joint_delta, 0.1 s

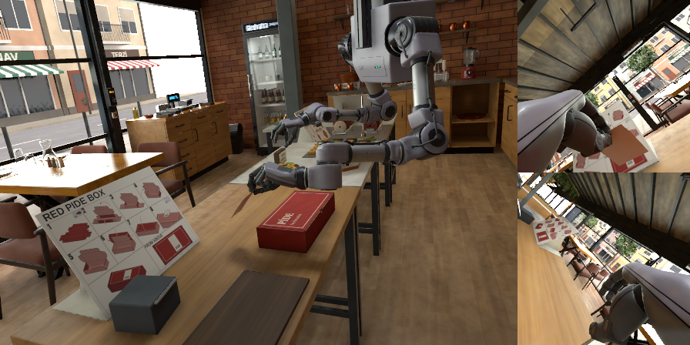R joints -35 9 134 0 -31 1, 375 -292 1002, 53 -6 -84, 84 14 52, 45, tips 15 17 124, 23 76 125, 5 77 125, -11 40 66, -27 37 59. L joints 7 25 91 99 -29 -72, 610 280 994, 70 -37 -61, -54 29 -79, 0, tips 15 -40 124, 21 -52 125, 5 -54 125, -12 -42 57, -28 -40 52. Torso joints 560. Base. Camera 779 1318 1339, -17 -95 -27, -97 21 -11

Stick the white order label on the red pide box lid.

R504493500504496491501t500500500i500500500r500500499l500500500 L503502497503498498500t502495498i500504498m500502499r500500500l500500500 B489489499
